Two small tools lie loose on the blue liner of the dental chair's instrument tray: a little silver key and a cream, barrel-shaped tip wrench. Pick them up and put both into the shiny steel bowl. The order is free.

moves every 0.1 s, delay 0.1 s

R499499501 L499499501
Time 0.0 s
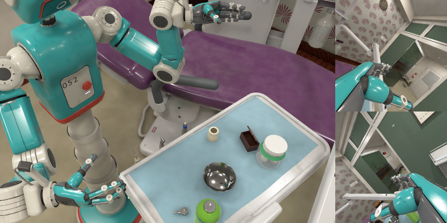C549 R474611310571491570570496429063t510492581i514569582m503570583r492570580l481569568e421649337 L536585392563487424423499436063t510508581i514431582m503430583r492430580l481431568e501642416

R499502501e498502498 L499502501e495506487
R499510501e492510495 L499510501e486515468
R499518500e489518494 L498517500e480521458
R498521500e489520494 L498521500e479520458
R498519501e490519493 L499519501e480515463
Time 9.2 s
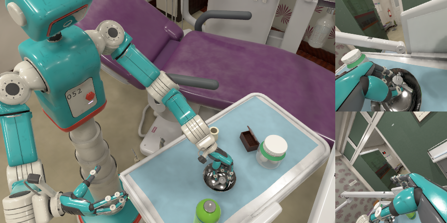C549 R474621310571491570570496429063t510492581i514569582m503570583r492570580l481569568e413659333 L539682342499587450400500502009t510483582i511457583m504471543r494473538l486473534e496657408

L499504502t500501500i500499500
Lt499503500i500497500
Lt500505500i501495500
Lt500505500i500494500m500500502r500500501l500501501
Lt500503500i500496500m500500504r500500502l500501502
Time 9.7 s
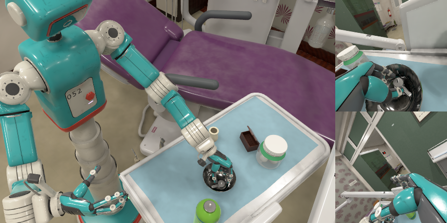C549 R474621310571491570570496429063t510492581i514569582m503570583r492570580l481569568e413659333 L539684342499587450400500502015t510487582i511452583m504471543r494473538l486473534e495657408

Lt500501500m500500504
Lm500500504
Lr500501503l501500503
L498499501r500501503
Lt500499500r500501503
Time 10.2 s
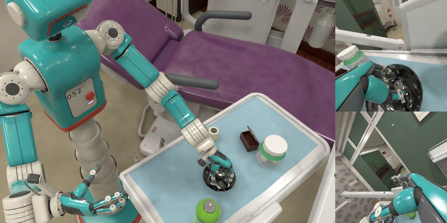C549 R474621310571491570570496429063t510492581i514569582m503570583r492570580l481569568e413659333 L539684342499587450400500502018t510489582i510450583m504471549r494473542l486474538e495657408

Ll500500501
hold
hold
L498488505t500509500i499492500
L498478510499499500500t500510500i499491500
L496477524496495499500
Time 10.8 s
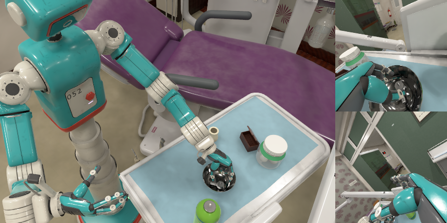C549 R474621310571491570570496429063t510492581i514569582m503570583r492570580l481569568e413659333 L538680343499586450400500501027t510494583i510444583m504471549r494474543l486474539e496657410

L494482538492491498500
L492488547490488497500
L492493549489486497500
L492497549488486498500
L492499549488486497500e487506544
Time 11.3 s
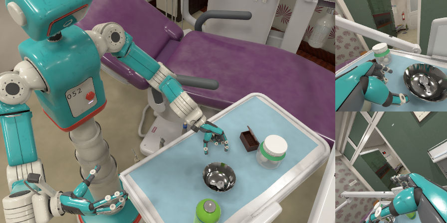C549 R474621310571491570570496429063t510492581i514569582m503570583r492570580l481569568e413659333 L535674366515576437402503480032t510498582i510441583m504471549r494474543l486474539e493664432

L492500548489486497500
L492501548489486497500
L492503548489486497500
L493505545489487498500
L494507536492490498500
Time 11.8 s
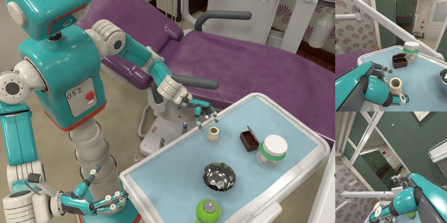C549 R474621310571491570570496429063t510492581i514569582m503570583r492570580l481569568e413659333 L532674390535561429410501456032t510498582i510441583m504471549r494474543l486474539e481665455

L495507526496494499500
L497505514
hold
hold
hold
hold
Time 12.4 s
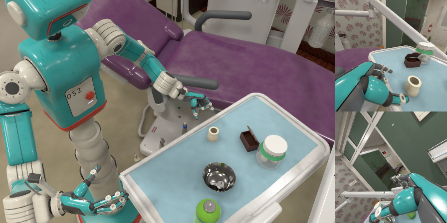C549 R474621310571491570570496429063t510492581i514569582m503570583r492570580l481569568e413659333 L531676397540558429413500451032t510498582i510441583m504471549r494474543l486474539e476665460

hold
hold
L499500500
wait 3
L505505492t500498500i500501500e507503490
L510511483t501492500i501507500m500500499r500499499l500500499e511508480
L512515478t500499500i501500500m500500501r500499500l500500501e510511475
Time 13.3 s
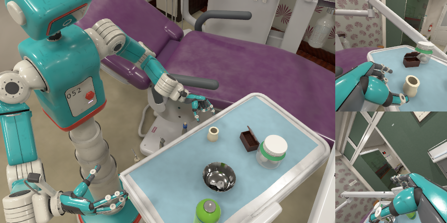C549 R474621310571491570570496429063t510492581i514569582m503570583r492570580l481569568e413659333 L533679393540558429413500451029t510496582i510443583m504471549r494474543l486474539e478666456

L511515479t500494500i500506500m500500499r500500499l500500499e507510476
L507512485t500497500i500503500m500500501r500500501l500500501
L504509492t500497500i500502500
L501505497t500497500i500504500
Lt500496500i500505500
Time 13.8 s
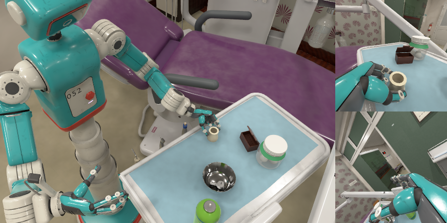C549 R474621310571491570570496429063t510492581i514569582m503570583r492570580l481569568e413659333 L537685386540558429413500451022t510491582i510447583m504471549r494473544l486474540e479670448

Lt500496500
Lt500496500i500507500
Lt500496499i500506499
Lt500491498i501511497m500500498r500500499l500500499
Lt501485496i502515495r500500498l500500498
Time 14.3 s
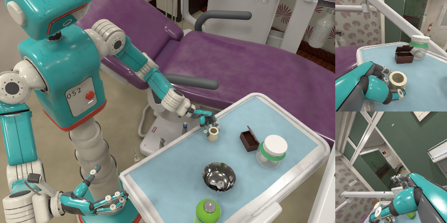C549 R474621310571491570570496429063t510492581i514569582m503570583r492570580l481569568e413659333 L537685386540558429413500451017t510489582i510452583m504471549r494473544l486474540e479670448

Lt501483496m500500498l501500498
L499498500i502514496m500500498r500500498
L499489498m500500498r500500498l501500498
L499478495501501500500i502515496m500500498
L499470485507503503500m500500498r500500498
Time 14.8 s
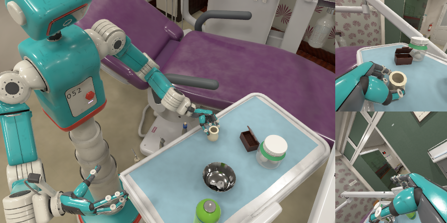C549 R474621310571491570570496429063t510492581i514569582m503570583r492570580l481569568e413659333 L537681385539558429412500452016t510488582i510453583m504471546r494473541l487474537e481669447

L499468474512505505500
L499473465514506506500m500500498r500500498l500500498
L499480459515506506500
L498486455515507506500
L497491454514507506500t502484496m500500498r499499499l500499499
